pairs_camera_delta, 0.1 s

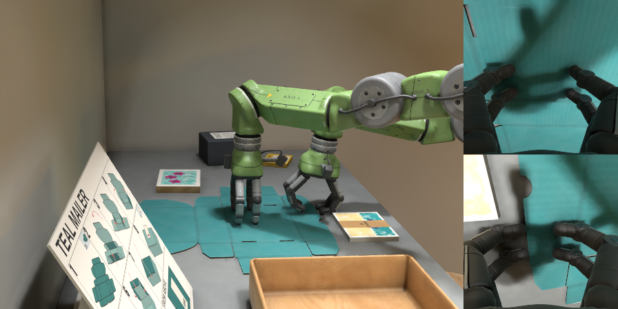R 180 133 1513, -17 95 24, -98 -14 -14, 32, tips 18 -25 131, 18 23 131, -18 23 131, -18 -24 131. L 28 130 1460, -3 96 26, 10 26 -96, 69, tips 18 44 145, 18 -41 144, -18 -42 145, -18 45 145. Base. Camera 517, 2 -97 -26

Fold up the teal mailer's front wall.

R: position x=-12 y=+4 z=+0 rotation rx=-0.2 ry=+0.0 rz=+0.1 grip=+1 thumb thumb_x=+0 thumb_y=+0 thumb_z=+1 index index_x=+0 index_y=-1 index_z=-1 middle middle_x=+0 middle_y=+0 middle_z=-1 ring ring_x=+0 ring_y=+0 ring_z=+1 | L: position x=+4 y=+23 z=+3 rotation rx=-0.2 ry=+0.2 rz=-0.9 grip=+4 thumb thumb_x=+0 thumb_y=-1 thumb_z=+0 index index_x=+0 index_y=-4 index_z=+2 middle middle_x=+0 middle_y=-4 middle_z=+1 ring ring_x=+0 ring_y=-7 ring_z=+2 | base forward=+0 left=+0 turn_left=+0.0
